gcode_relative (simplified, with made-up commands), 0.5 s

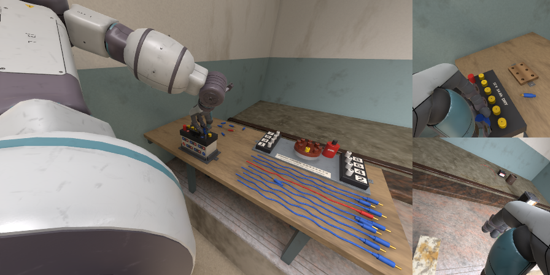R 804 -215 359, 0 0 -100, 100 -1 0, 119, tips 21 -14 152, 30 130 154, 6 130 155. L 391 646 184, 27 10 -96, 50 -86 5, 6, tips 21 -45 153, 33 -71 154, 9 -72 154. Base. Head 70 31. Camera 192 84 497, 29 80 -52, 94 -34 0

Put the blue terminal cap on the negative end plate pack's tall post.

T2 G91 G1 X-1.3 Y2.1 Z-0.8 A-2.4 B-2.4 C-0.5 S0.0
